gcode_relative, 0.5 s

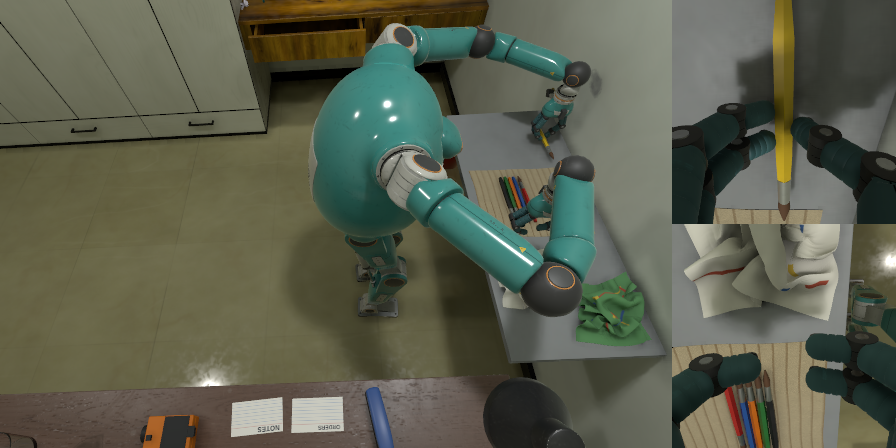R 357 -234 961, -1 0 -100, -100 1 1, 26, tips 0 -23 129, 12 21 131, -12 21 130. L 563 199 866, 0 -2 -100, 100 1 0, 9, tips 0 13 145, 12 -14 146, -12 -12 147. Base. Camera -124 -741 1840, -3 53 -85, 100 -2 -5

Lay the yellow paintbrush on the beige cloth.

T1 G91 G1 X0.0 Y0.0 Z0.0 A0.0 B0.0 C0.0 S26.5
T2 G91 G1 X-25.2 Y-31.2 Z20.1 A0.5 B-0.1 C0.0 S0.0
